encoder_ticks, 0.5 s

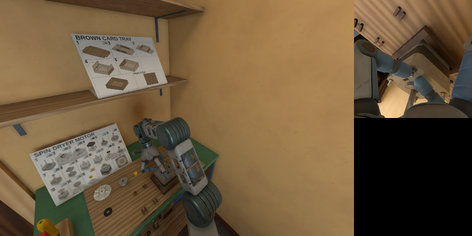R joints 17 -36 28 94 -2 82 91, 513 59 99, -38 -13 -92, 34 -94 -1, 12, tips 0 -15 128, 123 0 139, 0 16 128, -123 0 139. Torso joints 581. Base. Camera 24 128 729, 80 -33 -50, -38 -93 0
2238,1637,2366,3113,2028,2983,3089,12,0,-15,128,123,0,139,0,16,128,-123,0,139,581,0,0,2048

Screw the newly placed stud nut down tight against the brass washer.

2275,1446,2393,3086,2423,2958,2566,12,0,-15,128,124,0,139,0,15,128,-124,0,138,581,0,0,2048
